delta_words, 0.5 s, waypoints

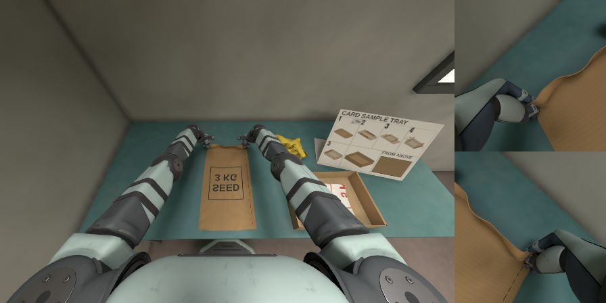R 96 721 529, -21 94 -26, -2 26 97, 0, tips 12 46 100, 19 43 106, 2 41 106, -11 38 102. L -109 720 532, 21 95 -25, -2 -25 -97, 0, tips 13 -40 103, 19 -45 106, 4 -36 104, -10 -38 103. Base. Head 0 55. Camera 1545, 0 82 57, 100 0 0

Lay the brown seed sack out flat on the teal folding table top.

R left 1 down 1 near 1 tipaway 0t508529476i494472483m503484490 L left 1 down 1 near 1 tipaway 0 open 1t507463472i496529483m501511492 B500500500
